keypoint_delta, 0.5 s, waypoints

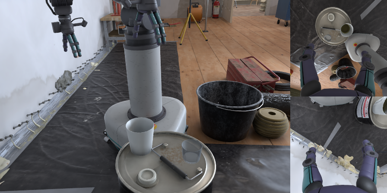R -253 192 761, 1 100 1, 63 0 -78, 83, tips 0 -50 96, 8 49 97, -8 49 97. L 1 115 568, -1 100 1, -63 -1 77, 83, tips 0 50 96, 8 -49 97, -8 -49 97. Camera 822, -2 43 90, 100 4 0

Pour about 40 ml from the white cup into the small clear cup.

R500535501500500500500500500 L500535502
